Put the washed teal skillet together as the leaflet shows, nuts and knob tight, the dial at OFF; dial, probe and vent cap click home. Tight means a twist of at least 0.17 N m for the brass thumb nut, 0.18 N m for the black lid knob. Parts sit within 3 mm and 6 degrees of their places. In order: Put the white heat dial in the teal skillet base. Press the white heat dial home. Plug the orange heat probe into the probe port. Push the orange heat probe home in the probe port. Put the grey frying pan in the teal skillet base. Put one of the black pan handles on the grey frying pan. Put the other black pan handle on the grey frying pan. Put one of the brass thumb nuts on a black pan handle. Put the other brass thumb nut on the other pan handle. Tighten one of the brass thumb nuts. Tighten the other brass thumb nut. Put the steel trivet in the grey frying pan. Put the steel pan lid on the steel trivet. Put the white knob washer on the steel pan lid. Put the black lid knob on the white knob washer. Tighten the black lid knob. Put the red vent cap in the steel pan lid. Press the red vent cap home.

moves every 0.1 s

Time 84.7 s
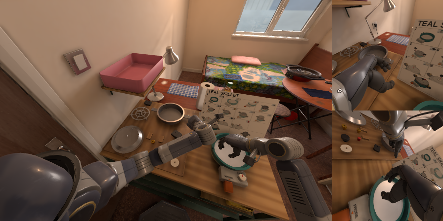C544 R574635314500600499454501589036t514521625i524573625m506572625r490540566l479539560e603619224 L550635357545582535552508415035t515478624i524428625m507428625r490460566l479461560e474624293

B500536499
B500522499
hold
hold
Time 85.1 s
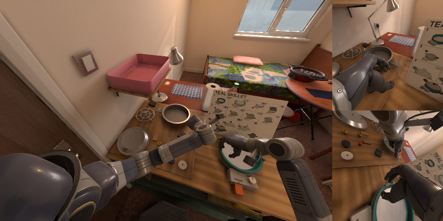C544 R575635313500600499454501589036t514522625i524573625m506572625r490540566l479539560e601619224 L551635357545582535552508415035t515478624i524428625m507428625r490460566l479461560e472624294

hold
hold
L496499500500500500500
hold
